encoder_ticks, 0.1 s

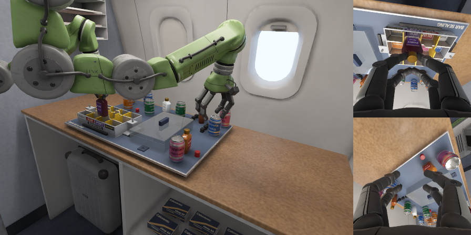R joints 31 -8 79 44 127 153 -55, 483 -387 185, 10 15 -98, -82 57 0, 49, tips 18 -33 147, 18 33 146, -18 33 146, -18 -33 146. L joints -30 -43 77 91 111 147 61, 392 64 186, 27 2 -96, -9 100 0, 15, tips 18 15 146, 18 -15 146, -18 -5 145, -18 5 145. Torso joints 755. Base. Camera -151 -629 435, 79 48 -38, 54 -84 5
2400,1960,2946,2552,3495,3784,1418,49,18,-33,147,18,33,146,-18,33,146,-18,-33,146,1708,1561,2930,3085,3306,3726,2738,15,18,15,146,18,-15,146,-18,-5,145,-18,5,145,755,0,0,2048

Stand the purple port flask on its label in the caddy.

2400,1961,2946,2552,3496,3784,1418,50,18,-33,146,18,33,146,-18,33,146,-18,-33,146,1709,1578,2882,3103,3329,3698,2762,0,18,-1,139,18,7,136,-18,14,135,-18,-15,134,755,0,0,2048
